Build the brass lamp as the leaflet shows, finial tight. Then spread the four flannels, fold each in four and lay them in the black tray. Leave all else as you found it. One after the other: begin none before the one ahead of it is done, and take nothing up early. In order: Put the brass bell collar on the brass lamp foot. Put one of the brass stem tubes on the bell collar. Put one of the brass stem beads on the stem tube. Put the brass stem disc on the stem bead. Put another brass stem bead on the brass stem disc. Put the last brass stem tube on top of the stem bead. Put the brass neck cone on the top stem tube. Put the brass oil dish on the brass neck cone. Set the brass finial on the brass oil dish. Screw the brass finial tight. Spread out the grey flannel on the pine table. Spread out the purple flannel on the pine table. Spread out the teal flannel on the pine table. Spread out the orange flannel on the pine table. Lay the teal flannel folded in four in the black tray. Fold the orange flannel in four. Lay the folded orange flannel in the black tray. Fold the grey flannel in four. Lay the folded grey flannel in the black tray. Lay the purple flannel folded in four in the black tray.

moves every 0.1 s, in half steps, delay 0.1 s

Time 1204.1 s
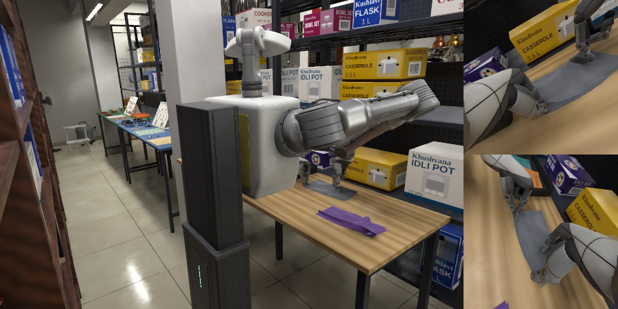C516 R611635562481596478521526594031t513518634i516583636m507547580r489543571e638533476 L585644598509598485413500451000t517458635i518444636m507452568r489454560e479566623

Rt501506500i500496500 L497498497t502481493i503517493m500500501r500500501
R500498496502498499500i500495500 L494496496t500495497i501503498m500501505r500501505
R502494493504494499500i500495500 L491496493t498512499i499486500m500501509r500501506
R503492490506492498500t500503499 L487496488t497518499i498478500m499499508r500503508
R504492490507492497500t501509498i501491498m500500498r500500498 L484494487t497519500i498479500m500500503r500502507
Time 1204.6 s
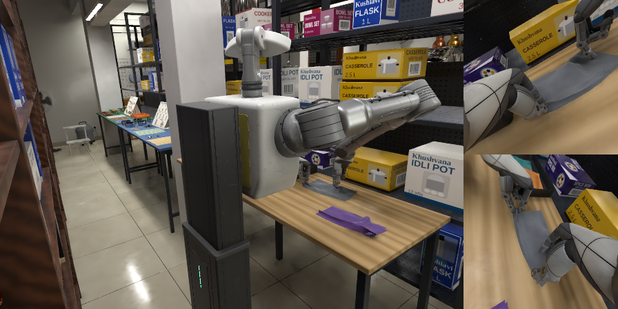C516 R611634561483596479518524595023t514524634i516579636m507547580r489543571e639532474 L584644597509598485413500451000t516462634i517438635m507453575r489455565e478566622

R505494491506492498500t500501500i500498500m500499500r500501500 L484494487t498510500i499490500m500500502
R506494493506490498500t500505499i500494499m500500499r500500499 L485492489t500503500m500500502
R507494495506490498500t499496501i499503501m500500502r500500501 L487490490501502502500i500501500
R507494497506490498500 L490486491503506501500t500499500m500500502
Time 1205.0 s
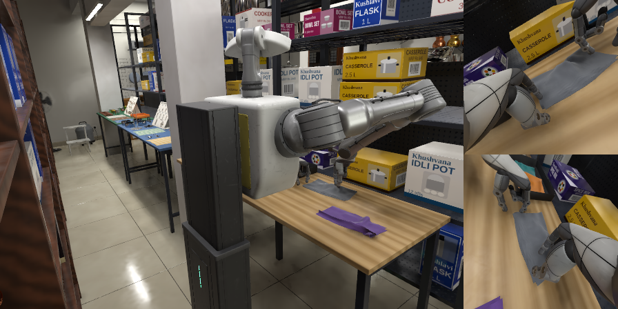C516 R613633560486597482512519597015t515529633i517573635m507547579r489544570e641532471 L580642595509598485413500451023t514476634i516422636m507452578r489457571e475565622

R507494497506490498500 L493484492505508502500
R509496496506492498500e500496500 L495482493505510502500i500501500
R509496496506492498500 L496480495505512502500m500500501
R511496496505492496500 L497480497505512502500
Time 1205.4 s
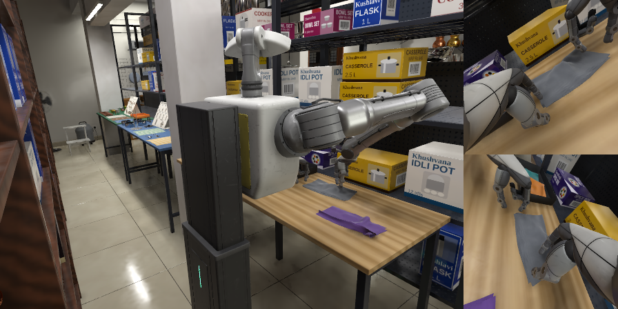C516 R615632560489598485505515599020t514525634i516577636m507547580r489543571e641531470 L579639594507599488410501457021t514475634i516423636m507453579r489457571e475561623

R509496496506492498500 L499480496505512502500
R509496496506492498500 L498478494505512502500
R511496496506492498500 L498478494505510502500
R509496496506492498500 L497482497505510502500
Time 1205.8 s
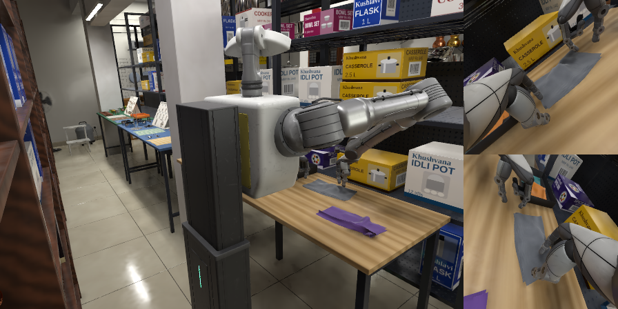C516 R618632560492599488499512599020t514525634i516577636m507547580r489543571e642531468 L579635594504600491406501465021t514475634i516423636m507453580r489457571e475557624

R507498497506494498500 L497486497503508503500
R503498497504496499500 L499490496503504501500
hold
L499496498500502500500
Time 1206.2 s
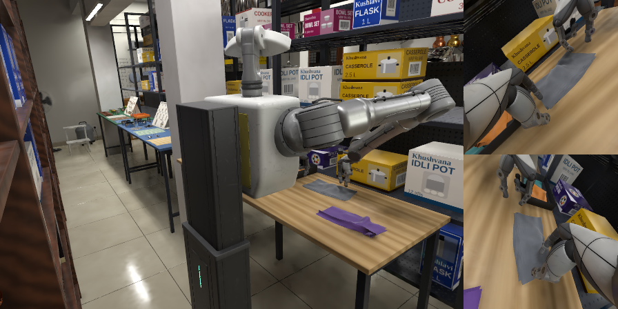C516 R619632560494599491495509600020t514525634i516577636m507547580r489543571e643532466 L578633594503600494405500469021t514475634i516423636m507453580r489457571e475555624

R499498498
hold
R501500497 L500498496502502499500
R504500499500496500500 L500498496504506500500
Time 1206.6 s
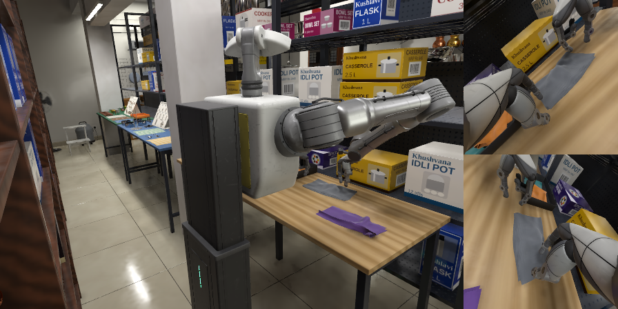C516 R619632560494599491495509600020t514525634i516577636m507547580r489543571e643532467 L578633594502600493404500470021t514475634i516423636m507453580r489457571e475554624

R507504502499492498500 L502498495506514500500
R510506504497490499500 L502496495508520499500
R512506504497490499500 L502496495509524501500
R514504503499490498500 L502496495509526501500
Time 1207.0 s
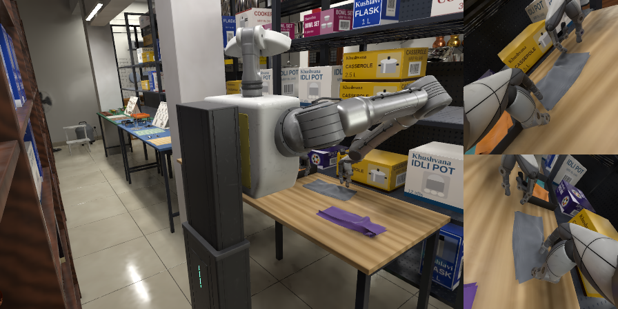C516 R622633561494599489489510599020t514525634i516577636m507547580r489543571e640527472 L579632593502600498402502482021t514475634i516423636m507453580r489457571e476553624

R514506503499488498500e479480534 L503496497511524500500
R514508503499488498500e478486537 L502496495511524500500
R512506504499490498500e483496528 L502496495511524500500e512482502
R512506504497490499500e493512516 L504494494510524498500
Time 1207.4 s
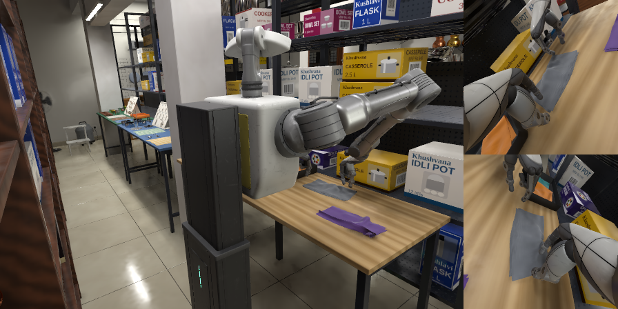C516 R625635563496599488481511598020t514525634i516577636m507547580r489543571e636524478 L579632593502600506400502501021t514475634i516423636m507453580r489457571e478550625

R512506504497488499500e502530506 L504494494510524498500
R510508503499488498500e510544494 L502496495509524501500
R512508502499488498500e513552490 L502496495509526501500
R514506503497488499500 L502496495511526500500
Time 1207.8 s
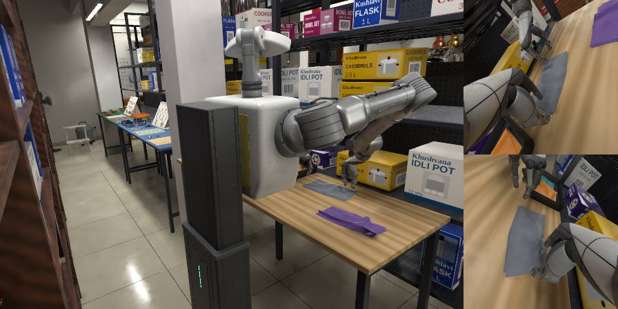C516 R628637564498599487473512595020t514525634i516577636m507547580r489543571e638531477 L580631593504599513402502520021t514475634i516423636m507453580r489457571e480547625

R512506504497488499500 L502496495511524500500
R510508504499490498500 L502496493510524498500
R510508503500492500500 L500498494509524496500
R509510501500492500500 L499498496507524497500
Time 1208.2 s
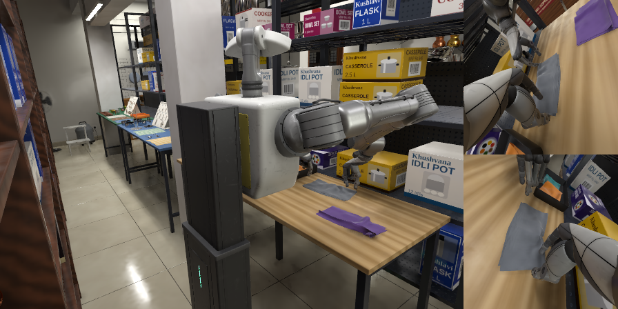C516 R631639566500599485465514593020t514525634i516577636m507547580r489543571e639539476 L581631592509598519408501538021t514475634i516423636m507453580r489457571e481544625

R506512500 L499498496507524497500
R501514497 L499498496509524494500
R499514498 L497498497509526494500
R499516498 L497498497509526494500
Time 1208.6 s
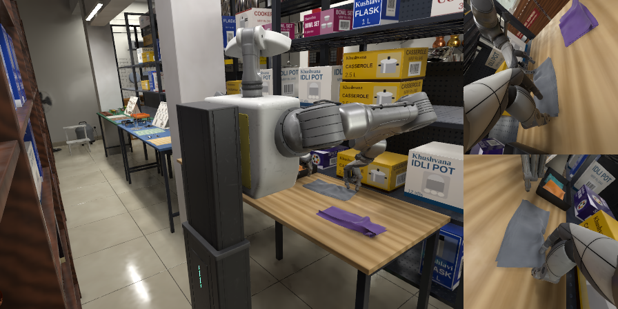C516 R632642566500599485462514591020t514525634i516577636m507547580r489543571e638543477 L581631592516596523416501555021t514475634i516423636m507453580r489457571e481542625

R499514496 L497500497507522495500
R499510496 L497500499506516498500
R499506498 L499498498504510499500
hold
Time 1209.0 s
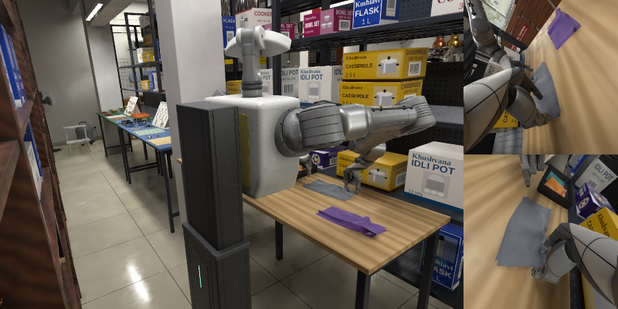C516 R632645566500599485462514592020t514525634i516577636m507547580r489543571e638545477 L581631592523594525426500567021t514475634i516423636m507453580r489457571e481540625

L499498496
R499498496
hold
L499498498502502499500
R500498494 L499498496503504497500
